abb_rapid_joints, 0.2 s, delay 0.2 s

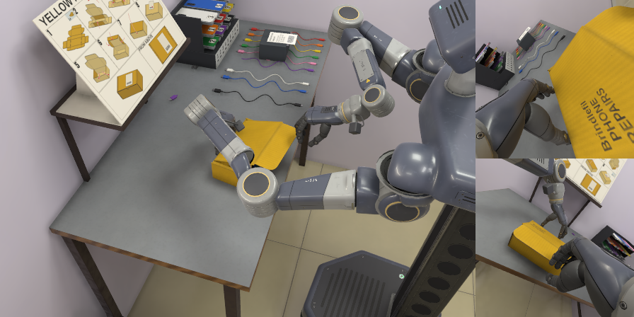R joints 18 99 -95 139 43 -100 118, 356 -31 137, 26 12 -96, 96 5 27, 16, tips 15 31 125, 21 62 126, 4 63 126, -12 62 122, -28 65 109. L joints 13 81 -75 46 104 -73 -62, 606 7 70, 4 0 -100, -1 100 0, 91, tips 16 5 124, 21 -101 126, 4 -102 125, -12 -102 121, -27 -100 105. Torso joints 538. Base. Camera 140 856 1005, 31 -62 -73, -90 -43 -2
T_ROB_R: MoveAbsJ [18.2,98.9,-94.9,138.6,43.0,-100.2,118.2], vmax, fine, tool0;
T_ROB_R: g_MoveTo 16.2;
T_ROB_R: Set_thumb [15.1,31.2,124.5];
T_ROB_R: Set_index [20.8,62.3,125.6];
T_ROB_R: Set_middle [4.1,62.5,125.8];
T_ROB_R: Set_ring [-12.3,62.4,121.8];
T_ROB_R: Set_little [-28.0,65.1,109.4];
T_ROB_L: MoveAbsJ [12.6,80.6,-75.5,45.7,104.3,-72.8,-62.5], vmax, fine, tool0;
T_ROB_L: g_MoveTo 91.3;
T_ROB_L: Set_thumb [15.6,4.9,124.5];
T_ROB_L: Set_index [21.1,-100.8,125.8];
T_ROB_L: Set_middle [3.8,-101.9,125.2];
T_ROB_L: Set_ring [-12.2,-102.4,121.3];
T_ROB_L: Set_little [-27.2,-99.6,104.8];
Set_torso [537.8];
Set_base [0.0,0.0,0.0];

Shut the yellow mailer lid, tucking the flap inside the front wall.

T_ROB_R: MoveAbsJ [15.8,97.5,-99.3,139.5,38.5,-102.3,121.5], vmax, fine, tool0;
T_ROB_R: g_MoveTo 16.1;
T_ROB_R: Set_thumb [15.2,31.2,124.6];
T_ROB_R: Set_index [20.8,62.5,125.7];
T_ROB_R: Set_middle [3.9,62.6,125.9];
T_ROB_R: Set_ring [-12.4,62.4,121.9];
T_ROB_R: Set_little [-27.9,65.6,109.1];
T_ROB_L: MoveAbsJ [12.7,80.6,-75.5,45.9,104.3,-72.7,-62.3], vmax, fine, tool0;
T_ROB_L: g_MoveTo 90.5;
T_ROB_L: Set_thumb [17.7,4.0,123.8];
T_ROB_L: Set_index [21.1,-101.8,125.7];
T_ROB_L: Set_middle [3.7,-101.8,125.1];
T_ROB_L: Set_ring [-12.1,-101.9,121.6];
T_ROB_L: Set_little [-27.7,-101.8,103.3];
Set_base [0.0,0.1,0.0];
